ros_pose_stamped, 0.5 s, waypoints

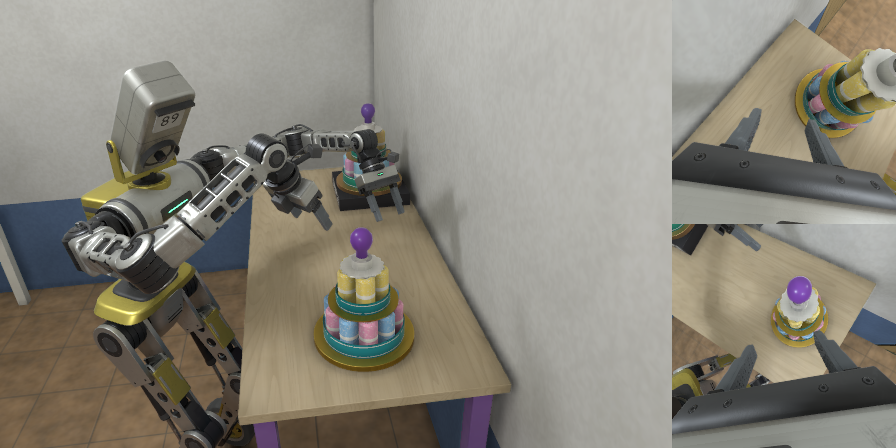R 490 -22 1182, 15 47 -87, 95 -33 -1, 80. L 568 294 1046, 46 -34 -82, -60 -80 0, 62. Base. Camera 935 -900 1707, -35 80 -48, 92 38 -5
right_pose: {position: {x: 0.4899, y: -0.0217, z: 1.1824}, orientation: {x: -0.788, y: -0.560, z: -0.206, w: 0.153}}
right_gripper: {position: 0.0802}
left_pose: {position: {x: 0.5684, y: 0.2940, z: 1.0459}, orientation: {x: 0.905, y: -0.302, z: 0.286, w: 0.093}}
left_gripper: {position: 0.0622}
base: {forward: 0.0000, left: 0.0000, turn_left: 0.000}

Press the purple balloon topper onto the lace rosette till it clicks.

right_pose: {position: {x: 0.4868, y: -0.0256, z: 1.1834}, orientation: {x: -0.788, y: -0.561, z: -0.203, w: 0.154}}
left_pose: {position: {x: 0.5685, y: 0.2941, z: 1.0456}, orientation: {x: 0.905, y: -0.301, z: 0.286, w: 0.092}}
base: {forward: 0.0000, left: -0.0001, turn_left: 0.000}
